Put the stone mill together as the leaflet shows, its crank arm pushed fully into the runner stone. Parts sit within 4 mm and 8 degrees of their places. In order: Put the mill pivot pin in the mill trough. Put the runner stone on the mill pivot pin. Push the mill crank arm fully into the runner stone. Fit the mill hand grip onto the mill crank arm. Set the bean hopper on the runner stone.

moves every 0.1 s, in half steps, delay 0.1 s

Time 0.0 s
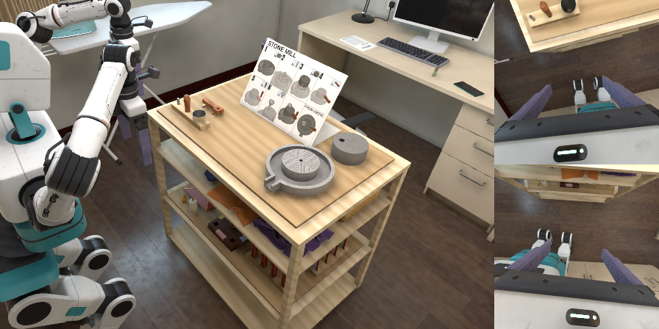C540 R431668462500600500558500418128e422625392 L409667547500600500558500418128e338622555

hold
R500496500 L500496500
R500484500e500484500 L500484500e500484500
R500468500e500466500 L500468500e500466500
R500456500e500458500 L500456500e500458500
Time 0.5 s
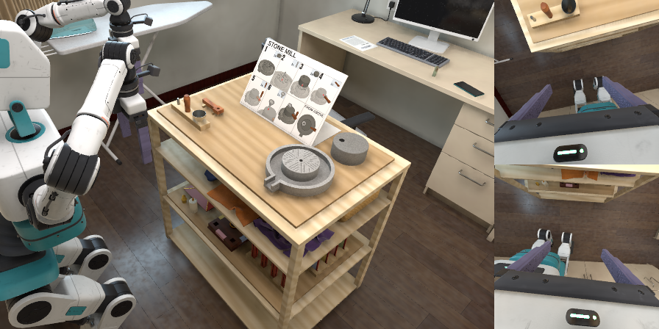C540 R431664462500600500558500418128e422622392 L409663547500600500558500418128e338618555

R500448500e497456503 L500448500e503458497
R500452500e497458501 L500454500e503460499
R500460500e500460500 L500462500e500460500
R500462500e500460500 L500462500e500460500
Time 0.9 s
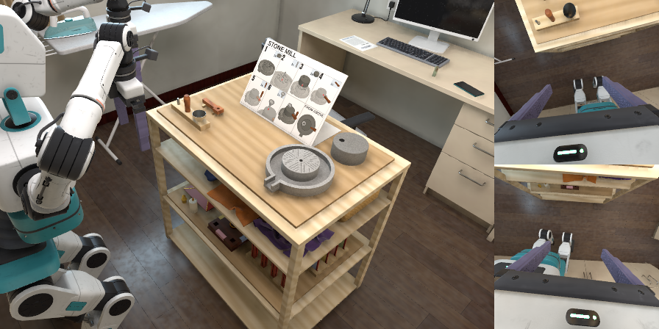C540 R431654462500600500558500418128e422614392 L409653547500600500558500418128e338611555

R500462500e500460500 L500460500e500460500
R500460500e500460500 L500460500e500460500
R500462500e501460498 L500462500e500460500
R500468500e503462499 L500466500e497460503
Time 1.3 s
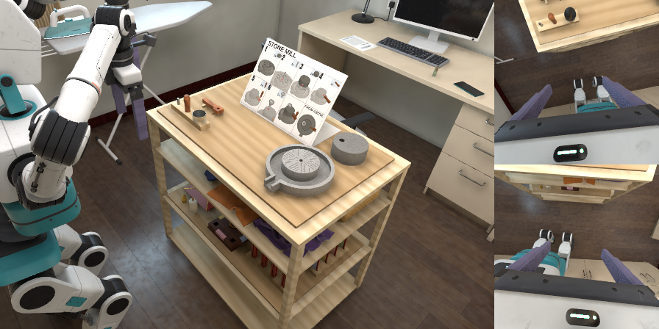C540 R431645462500600500558500418128e422606392 L409644547500600500558500418128e338602554

R500480500e503470497 L500478500e496468505
hold
hold
hold
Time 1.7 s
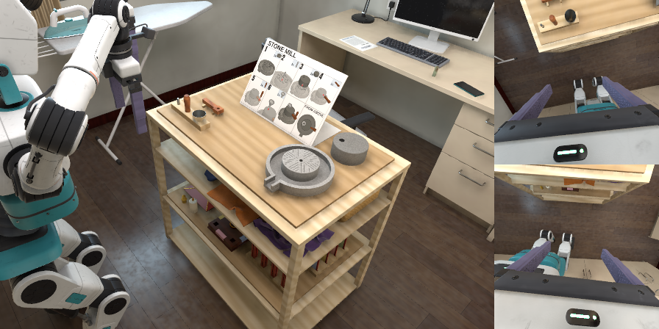C540 R431642462500600500558500418128e422600391 L409641547500600500558500418128e338596555

hold
hold
B500500495
L500500500 B500500485
B500500473
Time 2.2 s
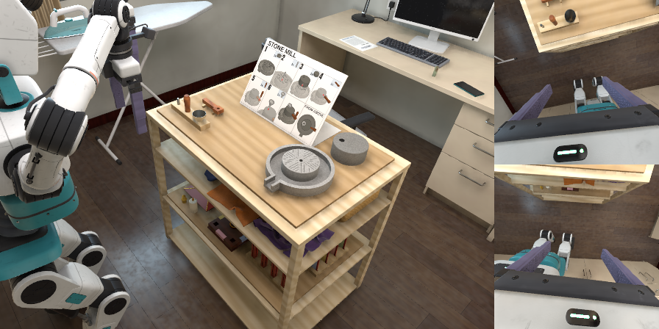C540 R431642461500600500557500418128e420600390 L410641546500600500557500418128e340596555

L501500498 B500500461
R501500498 B499500450
L503500499 B499500441
R499500497 B499500435
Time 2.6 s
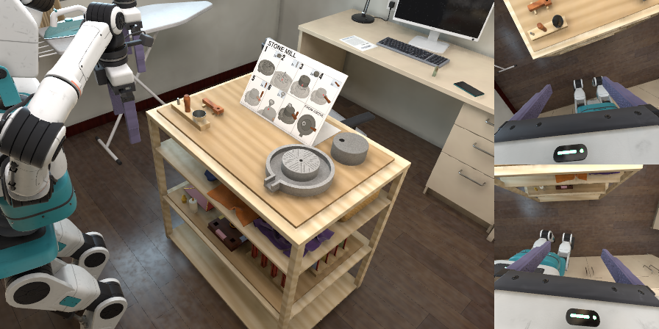C540 R430642448500600500545500411128e409600378 L420641536500600500546500411128e353596554

L501500498 B500500430
B500500426
B499500425
R499498497 B499500426
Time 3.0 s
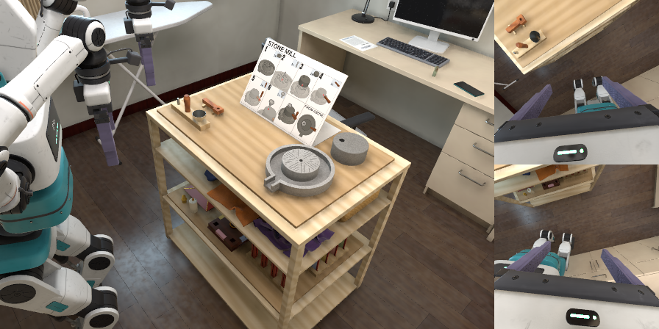C540 R424642428500600500525500403128e387600364 L435641515500600500525500403128e373596548

R498498499 B499500429
B499500435
B499500442
B500500450
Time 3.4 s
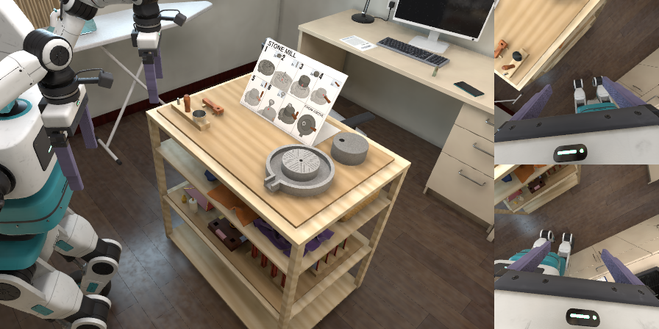C540 R414642410500600500504500400128e366600356 L443641493500600500504500400128e390596538

B500500460
R502500501 B500500472
L499500502 B500500485
R501500503 L499500504 B502500493
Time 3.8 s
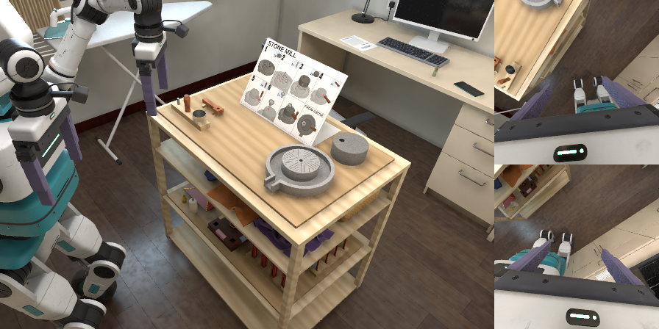C540 R408642402500600500493500400128e357600354 L446641482500600500493500400128e396596534

B510500488
L502500501 B522500474
R503502497 B535499459
L506502495 B545498447
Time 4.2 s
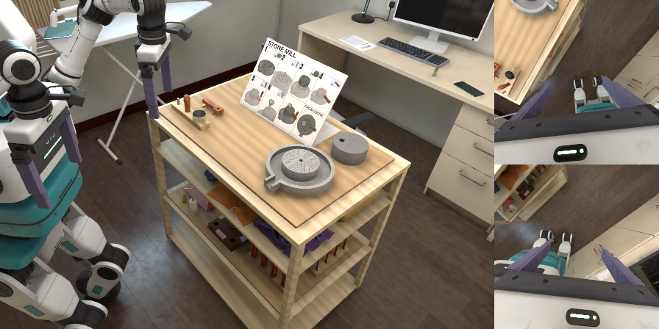C540 R411642398500600500487500401128e357600352 L453641475500600500487500401128e410596528

B553497438
R501500498 B557496432
B558496430
B557496432
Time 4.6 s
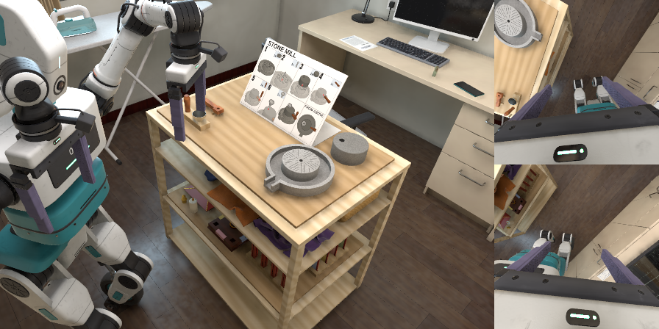C540 R419642383500600500470500405128e358600347 L474641452500600500470500404128e437596513

B553497438
B545498446
B535498457
B524499471
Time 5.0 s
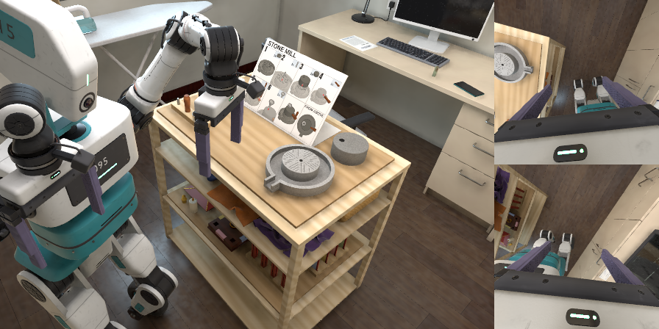C540 R426642364500600500452500412128e358600341 L493641421500600500452500412128e468596489

B512500486
R501498504 L499498504 B506500502
L498498506 B511500517
B523501531
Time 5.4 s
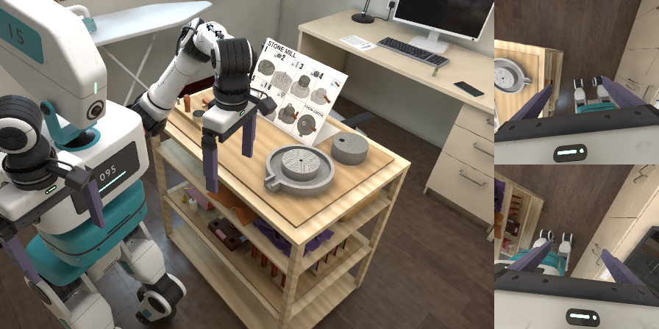C540 R428642359500600500448500414128e363599338 L497640413500600500449500414128e477596482

L507504498 B536502543
B546502554
L504502501 B552503563
R502500501 L501500503 B556503568
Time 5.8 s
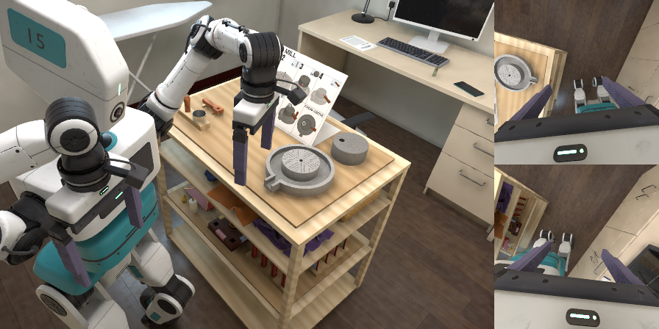C540 R451642357500600500459500409128e386599329 L513641419500600500459500409128e484596485

B558503571
B557504570
B554504567
B548503560
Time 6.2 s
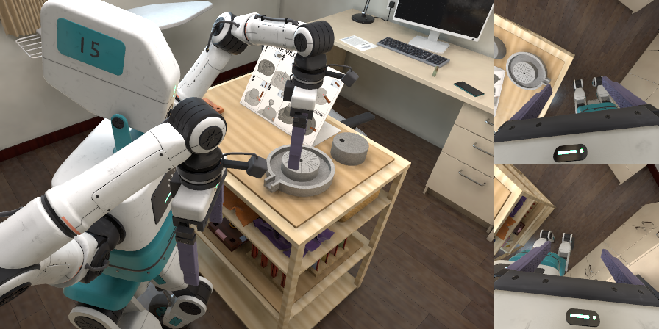C540 R492642361500600500480500402128e434599320 L539641435500600500480500402128e496596493

B541502551
B532501540
B522501527
B510501513
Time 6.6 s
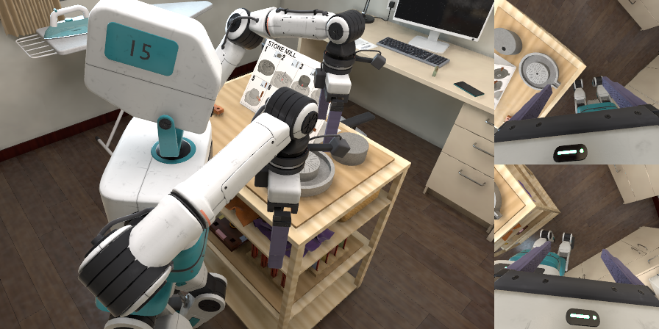C540 R523642371500600500497500400128e475599321 L556641452500600500497500400128e505596502

R494500498 L497498497
hold
hold
hold
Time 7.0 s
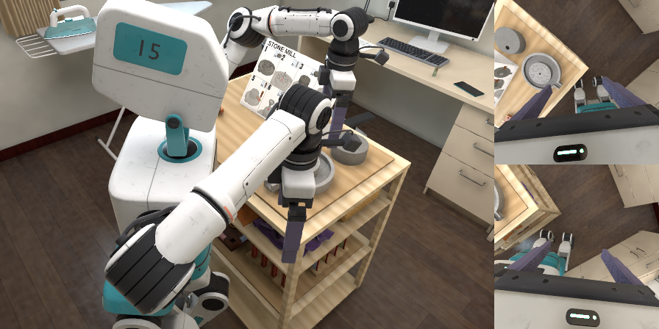C540 R524642372500600500498500400128e475600321 L557641453500600500498500400128e505596502

R502500501
hold
hold
hold
B500500501
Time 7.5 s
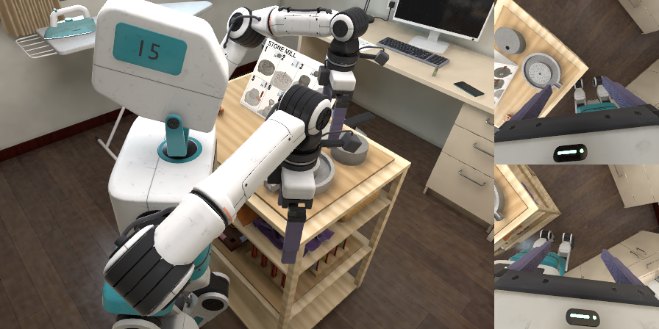C540 R524642372500600500498500400128e475600321 L557641453500600500498500400128e505596502

B500500508
B500500520
B500500533
R501500503 B500500545
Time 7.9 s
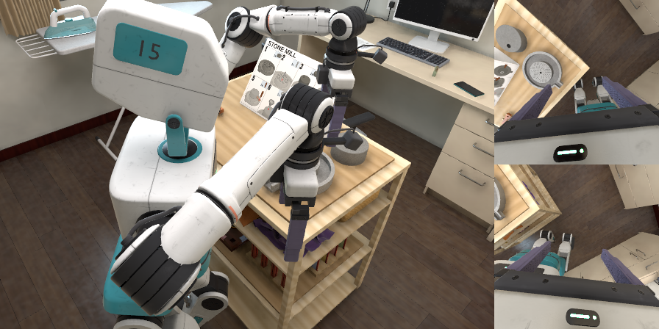C540 R526642374500600500501500400128e478600321 L556641456500600500501500400128e503596504

L499500502 B500500554
B499500562
L499500502 B499500568
B500500572
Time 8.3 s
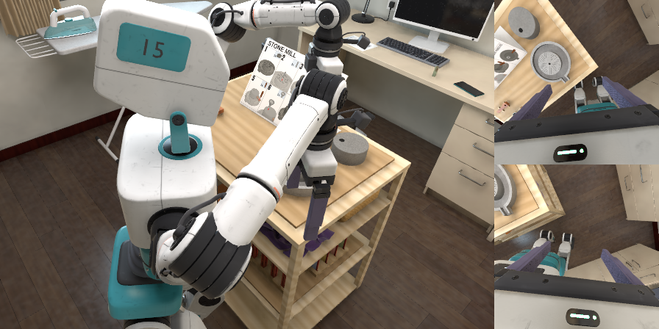C540 R534642387500600500517500401128e495599327 L550641473500600500517500402128e489596511

R499500502 L499500502 B500500574
B500500574
B500500571
B500500566
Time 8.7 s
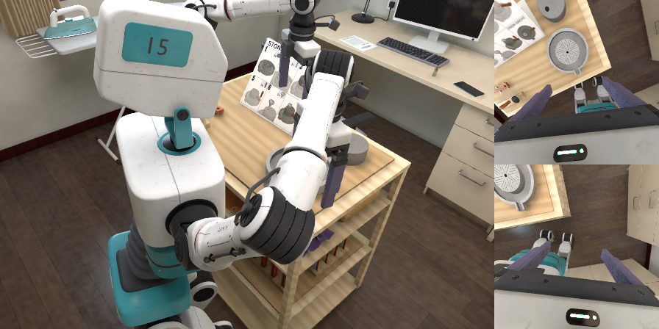C540 R541642410500600500542500409128e521599344 L535641498500600500542500409128e464596519

B500500559
B499500550
R501500498 L501500498 B499500540
B500500529
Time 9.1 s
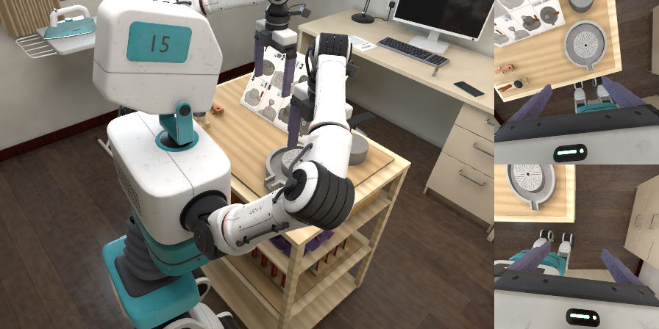C540 R543642426500600500557500418128e533599357 L521641511500600500557500418128e449596520

B500500516
R503500499 L503500499
hold
hold
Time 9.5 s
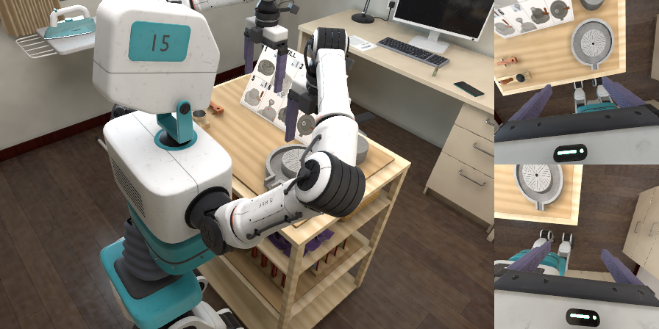C540 R543642430500600500560500420128e535599359 L518641514500600500560500420128e446596520

hold
hold
hold
L493504508500500500460
L487512521500500500460e486510525
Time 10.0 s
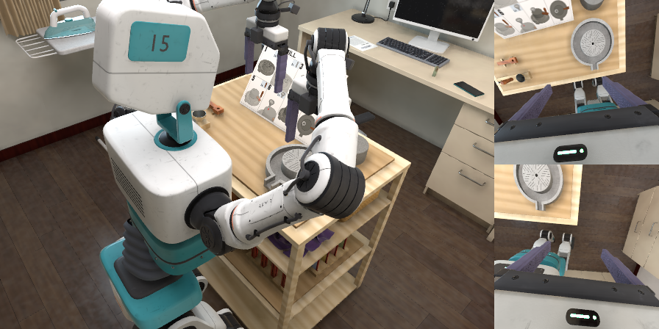C540 R543642429500600500560500420128e535600359 L518641514500600500560500420128e447596520

L475522540500504500460e473520546
L464532556499506497460e456524553
L455538570499512496460e441528555
L449542576499518496463e435532555
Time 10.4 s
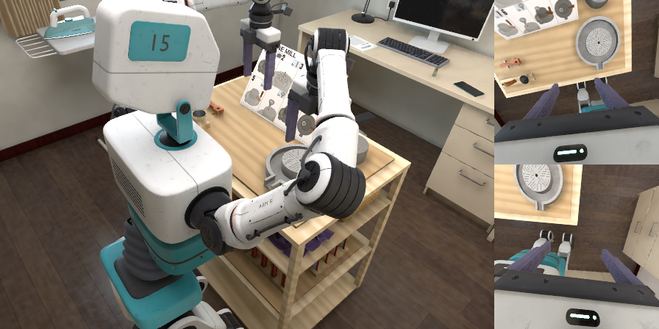C540 R543642429500600500560500420128e535599359 L513645522501600500558499419083e441599529

L448544578499518496500e433538553
L447544578500520494500e433542548
L447544578500520494500e434546542
L445544577502520494500e436548537
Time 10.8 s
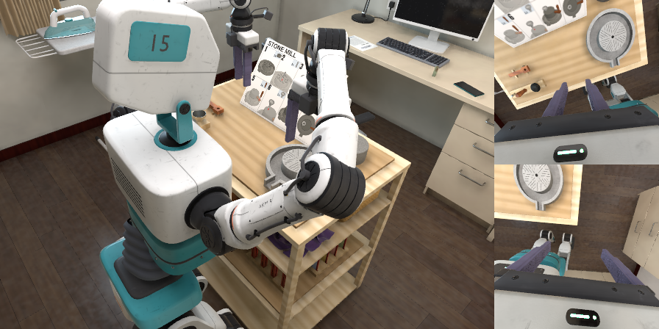C540 R543642429500600500560500420128e535600359 L502655539505600498546496411046e426608541

L445544577501520496500e440552532
L445544577501520496500e441554528
L443546575502520494500e443554522
L441544574502520494500e442556518
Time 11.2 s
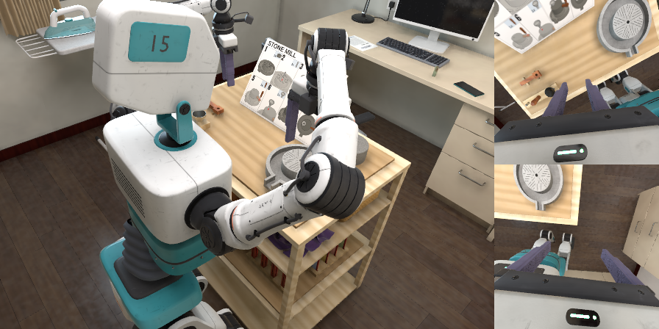C540 R543642429500600500560500420128e535600359 L488666559510599497529494405046e408623550

L441542574502518494500e448554513
L439544573502518494500e451552508
L438546571504520495500e453554504
L437544568504520495500e457558503
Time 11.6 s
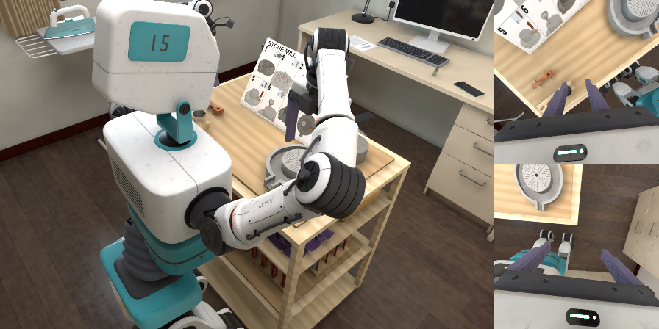C540 R543642429500600500560500420128e535600359 L477675573515599496516494402046e400632552

L433544567502520494500e463560503
L430544564504520495500e463554497
L430546562504520493500e466544494
L430546562504520493500
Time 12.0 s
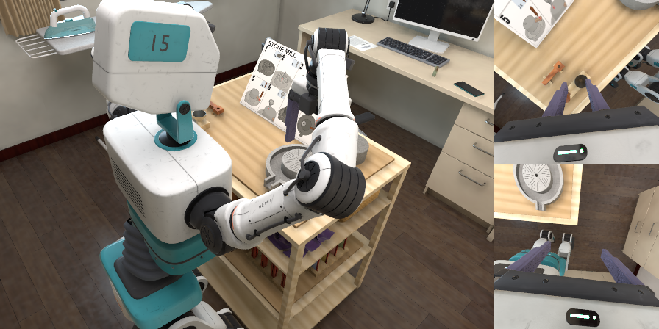C540 R543642429500600500560500420128e535600359 L462685588519598495500495400046e391645552

L431548560504518495500
L432552558506518495500
L437554554506516495500
L446554546504514495500
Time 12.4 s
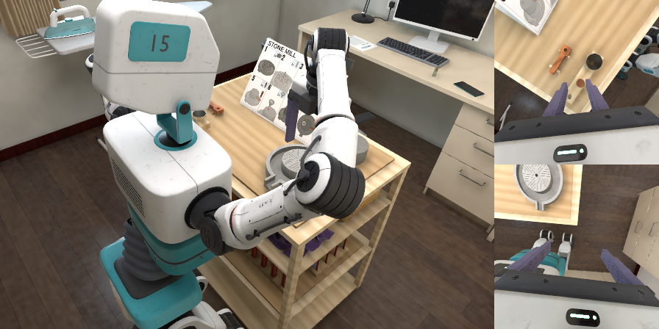C540 R543642429500600500560500420128e535600359 L445698604524597494484498401046e384654550

L460552536
L472548523502504501500
L486536512502502501500
L494524506
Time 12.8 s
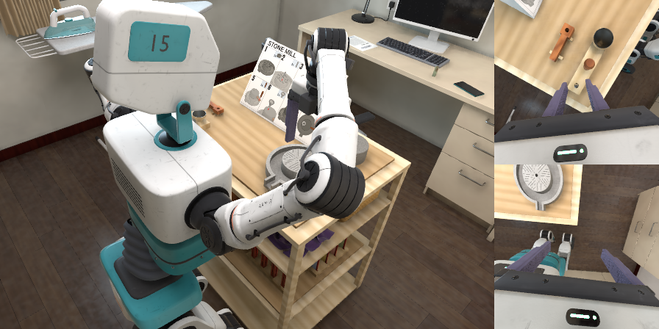C540 R543642429500600500560500420128e535600359 L437708610525597493478499402046e384656550

L499514502
L502506501
L500502500
hold
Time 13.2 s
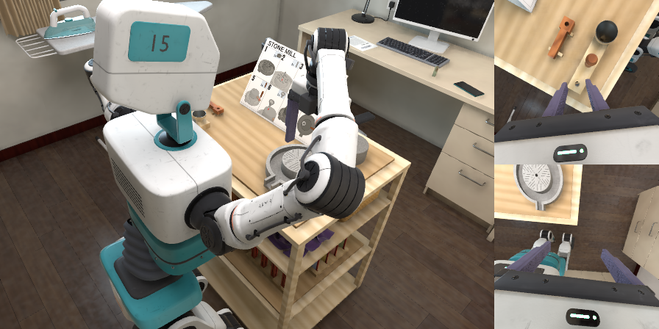C540 R543642429500600500560500420128e535600359 L436712611525597494478500402046e383657550

hold
hold
L501508498
L501518498
L500528500
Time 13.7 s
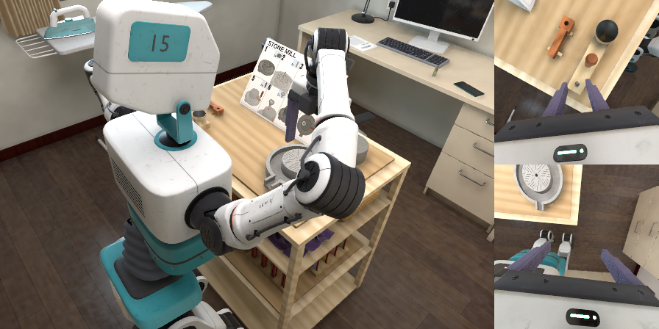C540 R543642429500600500560500420128e535600359 L436713611525597494478500402046e383657550

L500532500
L500526500
L500518500
L500510500
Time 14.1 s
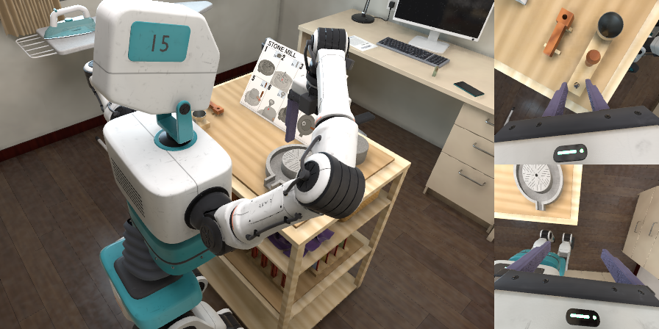C540 R543642429500600500560500420128e535600359 L436719611525597494478500402046e383658549

hold
hold
L500500500
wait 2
L500500500500500500460
L500500500500500500460
L500500500500500500460
hold
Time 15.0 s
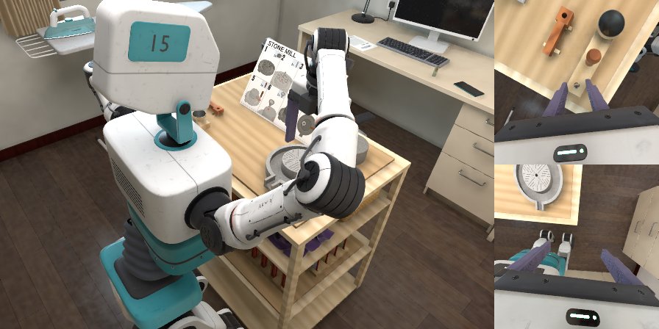C540 R543642429500600500560500420128e535600359 L436720611525597494478500402046e382658549

L500500500500500500475
hold
L500494500
L500482500
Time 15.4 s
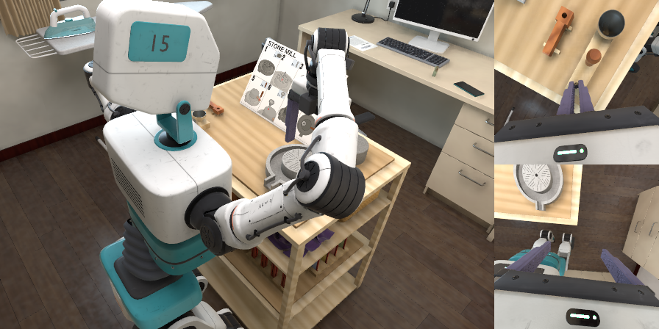C540 R543642429500600500560500420128e535600359 L436720611525597494478500402011e382658549

L502458501
L503434499
L509420492500502500500
L517416484500504500500
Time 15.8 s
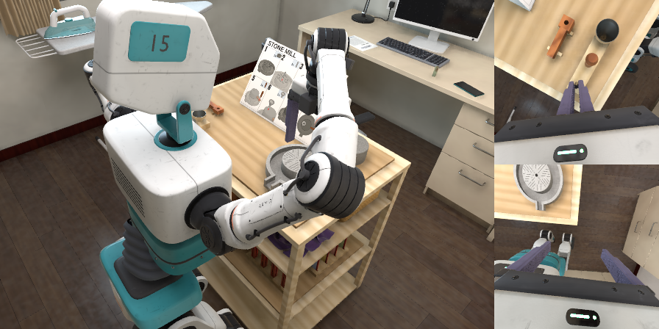C540 R543642429500600500560500420128e535600359 L437711611526597494478500402011e383657550

L528420477499506502500
L537432470499510502500
L548444460498510499500
L559456451498510499500
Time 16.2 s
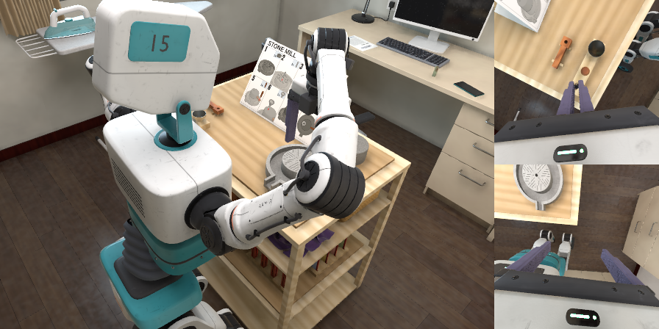C540 R543642429500600500560500420128e535600359 L442694606524597494473500404011e386653551

L568466442500512500500
L577478434500512500500
L582488431499512497500
L585496430499514497500e523476507
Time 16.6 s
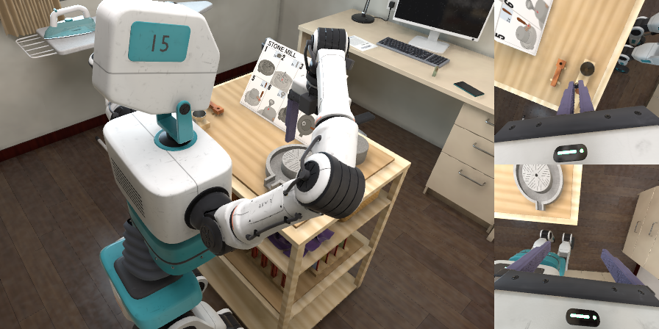C540 R543642429500600500560500420128e535600359 L459686591523597492464501407011e390649553

L585500430498514499500
L585502430498512499500
L585506430499512497500
L585506430499514497500
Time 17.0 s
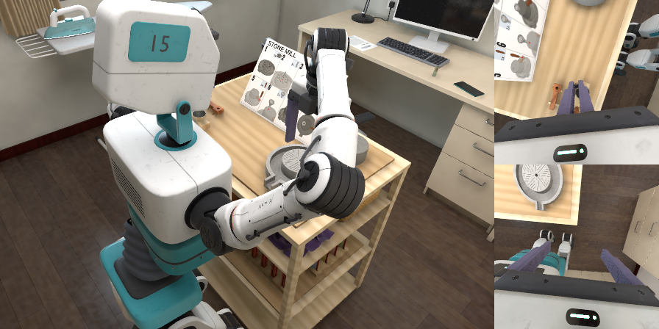C540 R543642429500600500560500420128e535600359 L478686575522597489455500411011e398643555

L585504430499514497500e552466508
L587504431498512499500
L587504431501512498500
L585506430501512498500
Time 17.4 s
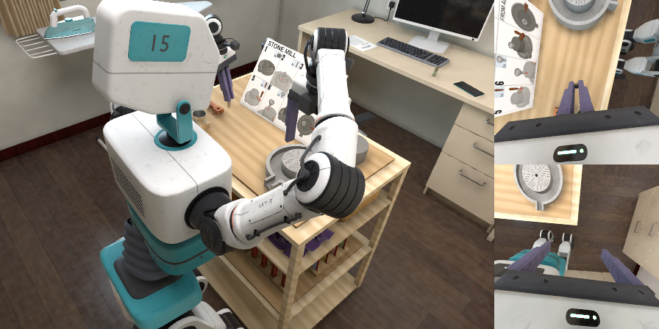C540 R543642429500600500560500420128e535599359 L494687561521597486447500415011e408637556

L585504430499512497500
L585504430499514497500e577474495
L585504430499514497500e581474490
L584506432500512500500e584480484
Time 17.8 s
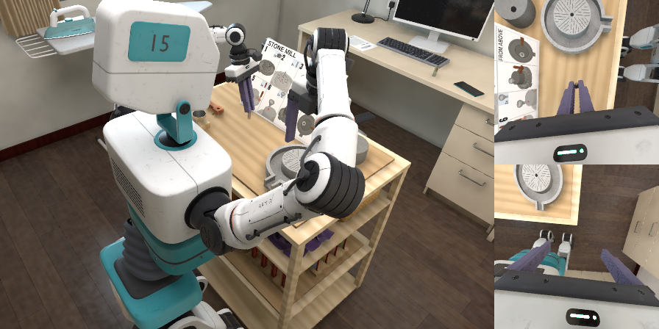C540 R543642429500600500560500420128e535599359 L513688545520597484439500421011e425632556

L584506432501512498500e588486481
L585506430501512498500e587492477
L584508432499512497500e589494471
L584512432499512497500e588500465
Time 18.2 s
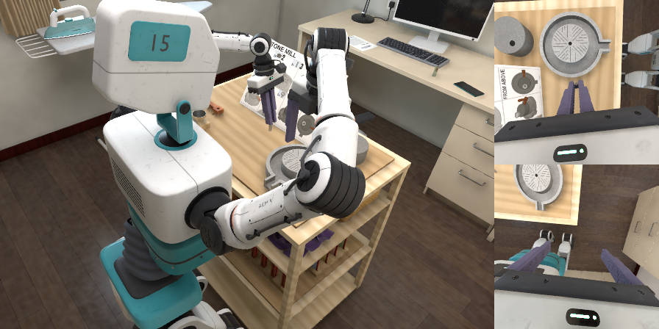C540 R543642429500600500560500420128e535599359 L531689529518597482431500427011e445628551

L579516435501510498500e585506462
L573520441501508498500e575510462
L559526451501506498500e561512467
L544534466e543516476
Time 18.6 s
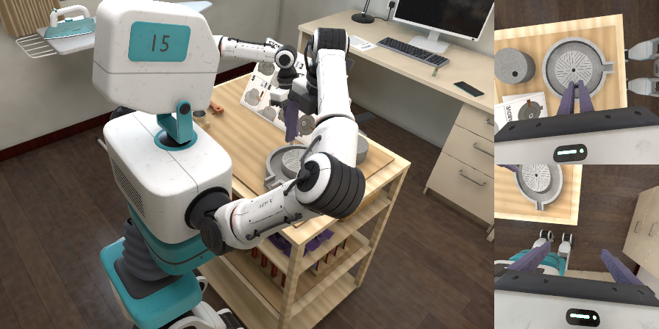C540 R543642429500600500560500420128e535599359 L550694513517597480425499433011e467630540

L527536479e527516487
L514528490
L503518497
L500508500
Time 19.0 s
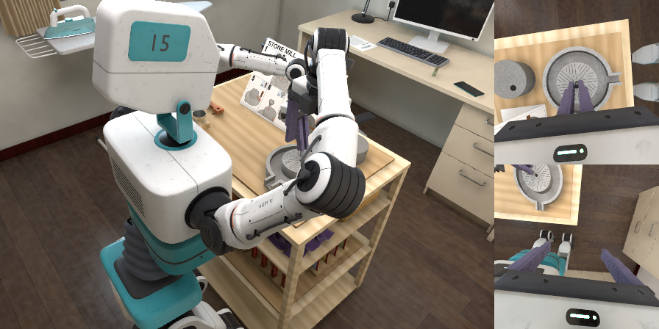C540 R543642429500600500560500420128e535599359 L556700509517597481425500434011e471632538

hold
L500500500
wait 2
L500504500
L502510501497500501500
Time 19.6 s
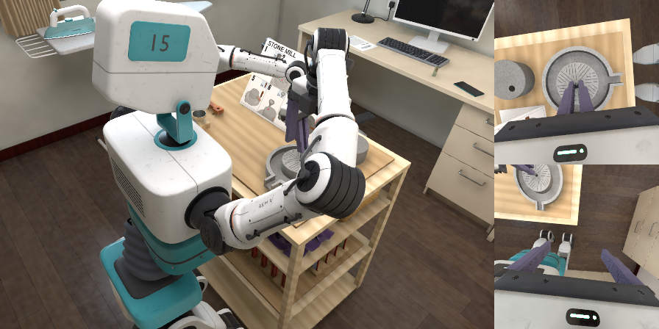C540 R543642429500600500560500420128e535599359 L556701509517597481425500434011e471633539

L502516501
L500520500
L500524500
L500526500
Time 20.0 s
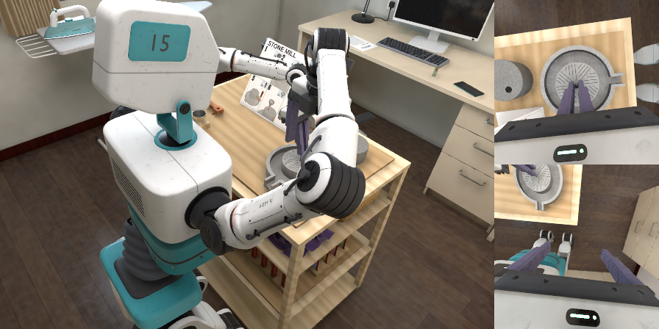C540 R543642429500600500560500420128e535599359 L556705509517597480425499434011e471635539

L500524500
L500522500
L500516500
L500510500
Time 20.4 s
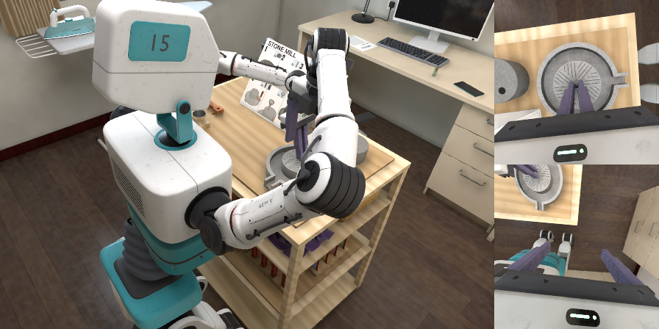C540 R543642429500600500560500420128e535599359 L556710509517596480425499434011e472638540

hold
hold
R500500500500500500460 L500502500500500500534
R500500500500500500460
R500500500500500500460
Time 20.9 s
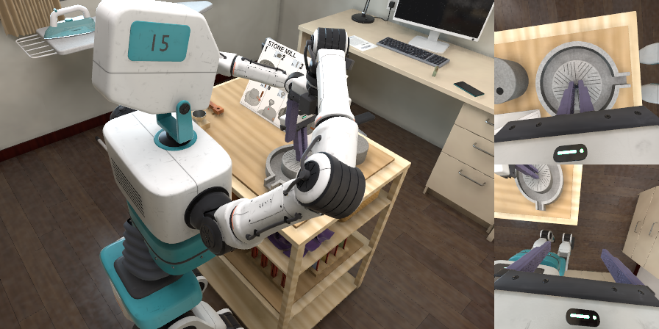C540 R543642429500600500560500420128e535599359 L556711509517596480425499434011e472638540

R500500500500500500460
R500500500500500500460 L500500500
R500500500500500500460
R500500500500500500460
